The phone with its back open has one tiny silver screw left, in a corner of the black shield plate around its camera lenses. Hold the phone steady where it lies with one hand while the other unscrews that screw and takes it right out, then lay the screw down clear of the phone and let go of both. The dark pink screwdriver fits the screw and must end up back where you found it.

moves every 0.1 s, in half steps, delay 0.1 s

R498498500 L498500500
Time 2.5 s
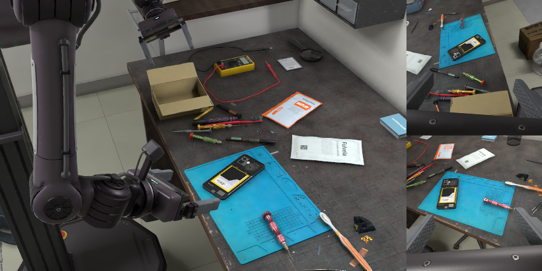C538 R489662415557552563574500433110e452555393 L472665551534550420407530480110e394587640

R498500500
Re500500496 L496500502e506494497
Re499498494 L496500502e510488497
Re499498494 Le514484497
Re497498494 Le514486497
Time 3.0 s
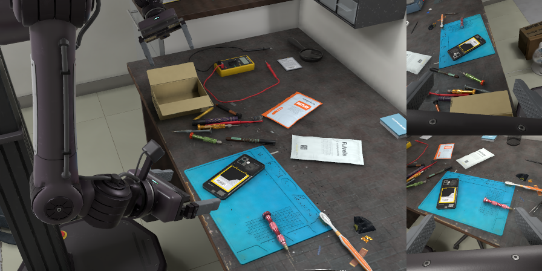C538 R490662415557552563574500433110e452554392 L472666551533550420407530480110e396584640

R496498502e497496494 L498498500e510486497
R496496502 Le506492497
hold
hold
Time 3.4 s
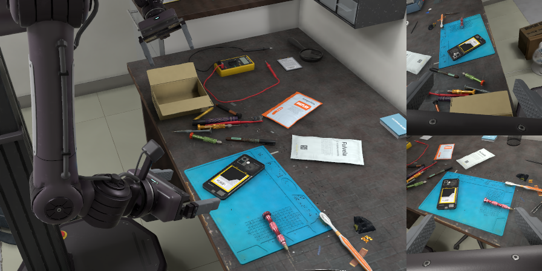C538 R490662415557552563574500433110e452554392 L472666551533550420407530480110e397583639

hold
hold
R509506505500510500500
R521514508500520500500
R529518511500528500500
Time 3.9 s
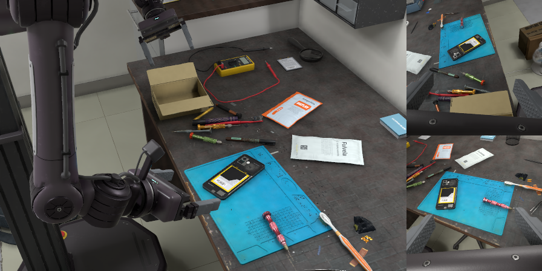C538 R491663415560552560571500429110e451555391 L472666551533550420407530480110e397583639

R531520513500534500500
R534522515500536500500
R536522515500538500500
R533522513500538500500
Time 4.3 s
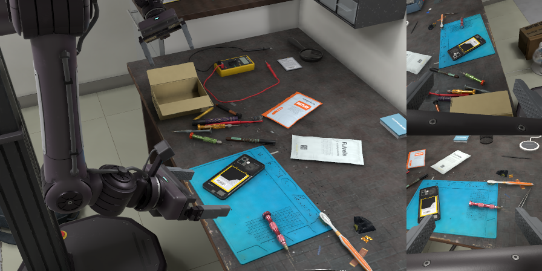C538 R499668418573552543550500414110e451559391 L472666551533550420407530480110e397583639

R533522511500536500500
R533522513500536500500
R531524513498536500500
R529524511498536500500
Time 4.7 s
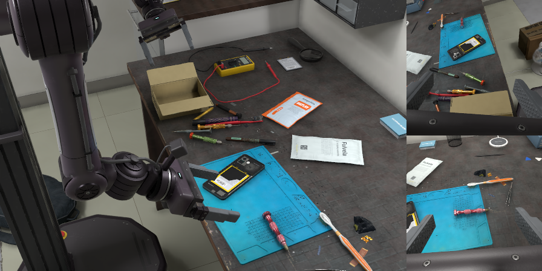C538 R507674421583552521524501403110e451567390 L472665551533550420407530480110e397583639

R531522511500536500500
R531522511500536500500
R531522511500536500500
R529522511500536500500
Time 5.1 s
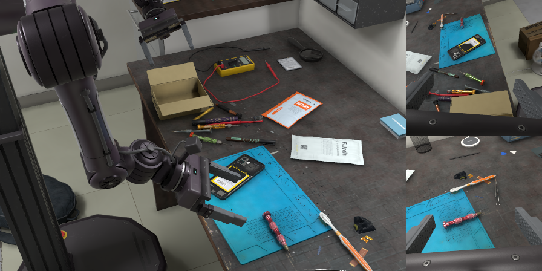C538 R514679423585553497497500400110e452577391 L472665551533550420407530480110e397583639

R527522511500536500460
R527524513500536500460
R529522513500536500460
R527522511500536500460
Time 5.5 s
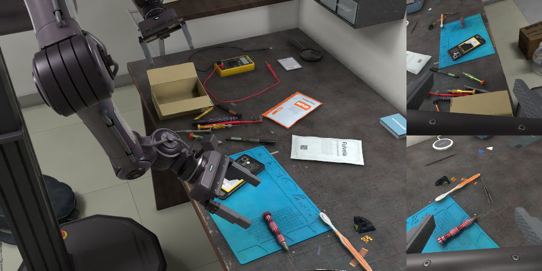C538 R521685426581553474470500405101e453591395 L472665551533550420407530480110e397583639

R525524512500536500460
R525524512500536500463
R523524512500536500500
R521526512500536500500
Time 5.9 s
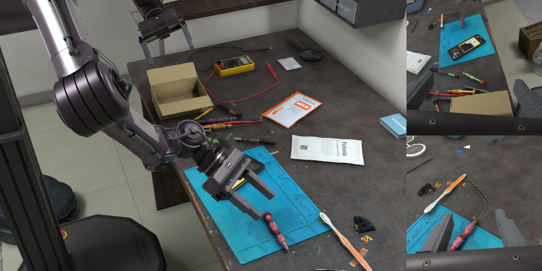C538 R528690428571552453444500417043e456605404 L472665551533550420407530480110e397582639

R517530510500536500500
R513532507500536500500
R511534507500536500500
R509536505500536500500
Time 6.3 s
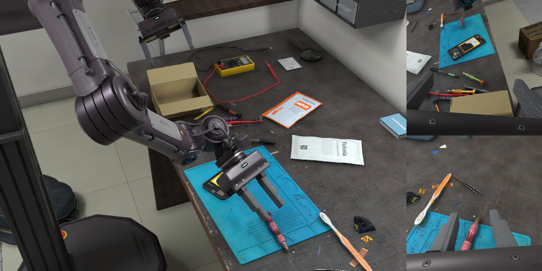C538 R532698430555552435424500436042e459617417 L472666552533550420407530480110e397582639

R507534505502534500500
R505530506502530500500
R505526506500524500500
R504520504500520500500
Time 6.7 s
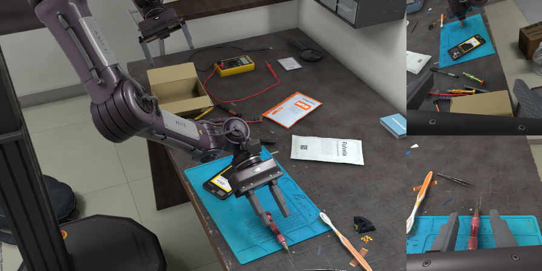C538 R534705431537553424410501456042e460626430 L472666552533550420407530480110e397582639

R502514502500516500500
R500508502
R498502500500502500500
hold
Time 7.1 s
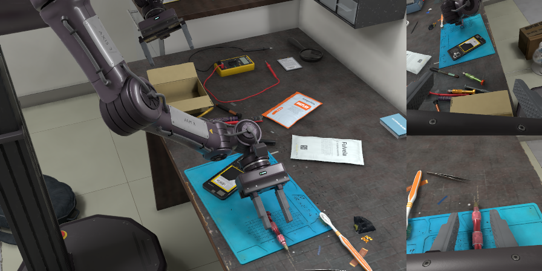C538 R534708432530553420406500465042e461628436 L472666552533550420407530480110e397582639

hold
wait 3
R496496498
hold
hold
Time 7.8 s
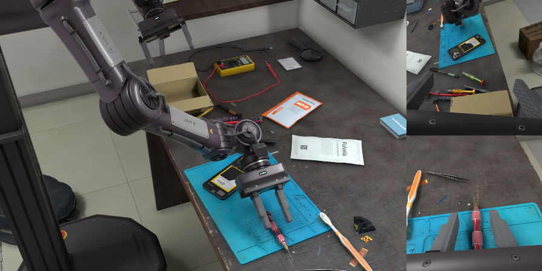C538 R534708432530553420406500465042e461628435 L472666552533550420407530480110e397582639

hold
R500500498500500500490
R501502494
R501504492
R499506490
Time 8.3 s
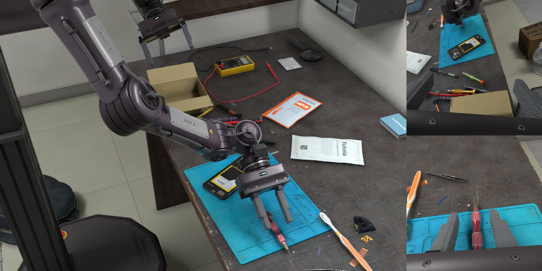C538 R535709431530552420406500465042e461628436 L472666552533550420407530480110e397582639

R501506492502502500500
R501504492
R501504490
R501506490
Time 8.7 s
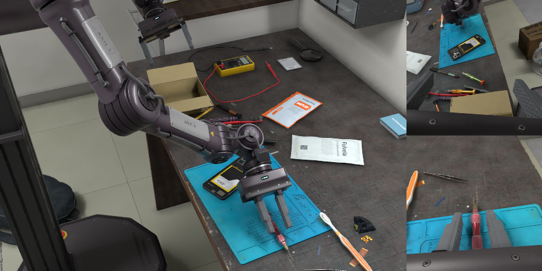C538 R535710429529553420406500466032e460629436 L472665552533550420407530480110e397582639

R501504492
R501504492
R501504490
R499506494
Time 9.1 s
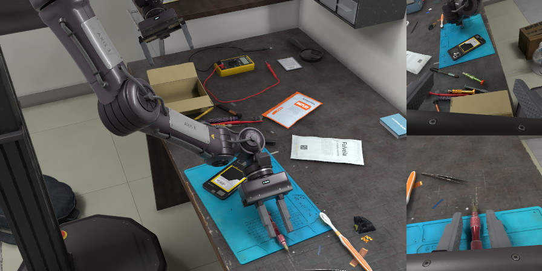C538 R536712427529553420406500466032e460629437 L472665552533550420407530480110e397582639

R498508498
R498510500
R500510500
R498510500
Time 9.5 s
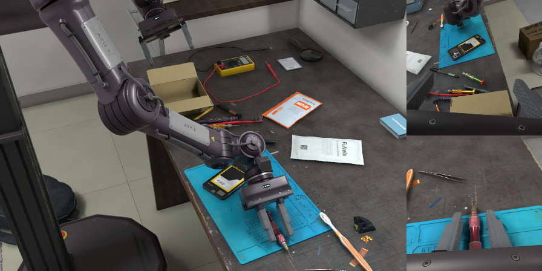C538 R536714427529553420406500466032e460630439 L472666552533550420407530480110e397582639

R498508500
R498508498
R498498498
hold
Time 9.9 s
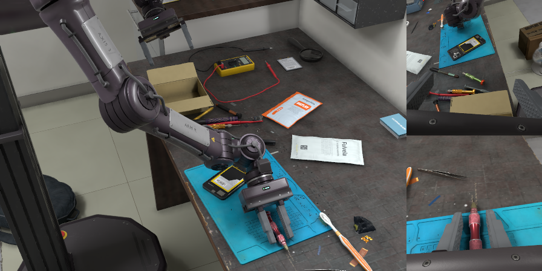C538 R536715427529553420406501466032e460630440 L472665552534550420407530480110e397582639

hold
hold
hold
hold
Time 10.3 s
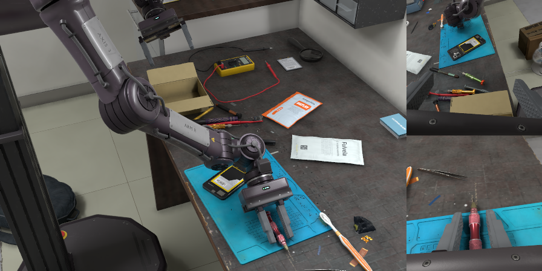C538 R536715427529553420406500466032e460630440 L472666552533550420407530480110e397582639

R498498498500502502500
R498498498500502502468
hold
hold
hold
